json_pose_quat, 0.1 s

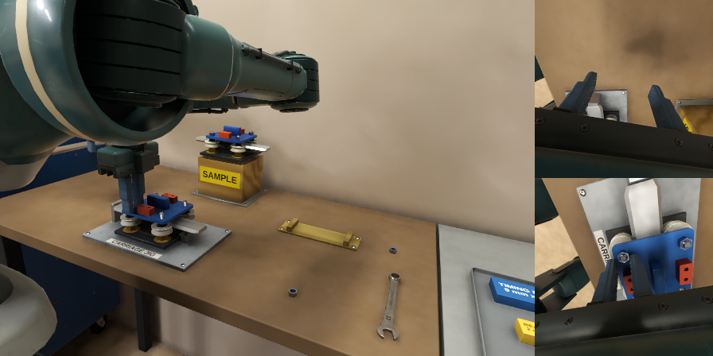R 268 10 82, 0 1 -100, 100 0 0, 18. L 387 200 152, 0 0 -100, 97 -26 0, 70. Base. Camera -208 -483 365, 87 38 -32, 41 -91 6
{"right": {"position": [0.268, 0.010, 0.082], "rotation": [0.001, -0.707, -0.707, -0.003], "gripper": 0.018}, "left": {"position": [0.387, 0.200, 0.152], "rotation": [0.000, -0.793, -0.610, 0.002], "gripper": 0.070}, "base": [0.000, 0.000, 0.000]}

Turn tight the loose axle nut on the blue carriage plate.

{"right": {"position": [0.276, 0.021, 0.082], "rotation": [0.001, -0.707, -0.707, -0.001]}, "left": {"position": [0.387, 0.201, 0.152]}}
